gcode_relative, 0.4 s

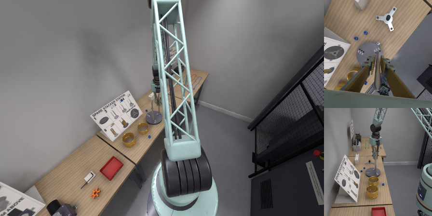R 485 -516 193, 0 0 -100, -89 -47 0, 19. Camera 25 141 908, 39 -60 -70, -84 -54 0

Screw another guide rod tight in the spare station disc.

G91 G1 X0.0 Y0.0 Z0.0 A0.0 B0.0 C0.0 S0.2
